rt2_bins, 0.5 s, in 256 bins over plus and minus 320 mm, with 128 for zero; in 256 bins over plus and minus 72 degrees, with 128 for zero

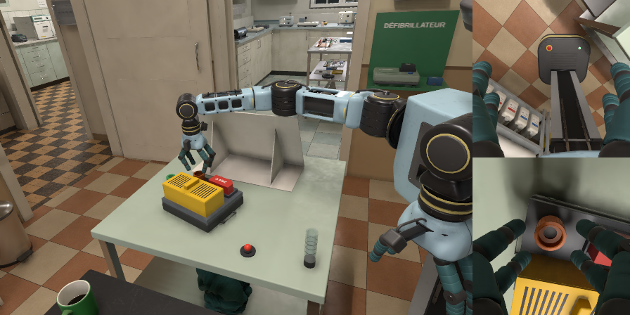R 463 -618 114, -7 -5 -100, -70 72 1, 48, tips 19 -33 132, 19 32 131, -19 29 131, -19 -30 131. L 331 106 248, 0 0 -100, 0 -100 0, 112, tips 19 66 131, 19 -66 131, -19 -66 131, -19 66 131. Base. Camera 680 292 632, -32 -82 -47, -92 39 -5

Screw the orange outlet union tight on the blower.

0 128 128 128 129 127 129 144 128 128 128 128 128 128 128 128 128 128 128 128 128 128 128 128 128 128 0 128 128 128 128 128 128 128 128 128 128 128 128 128 128 128
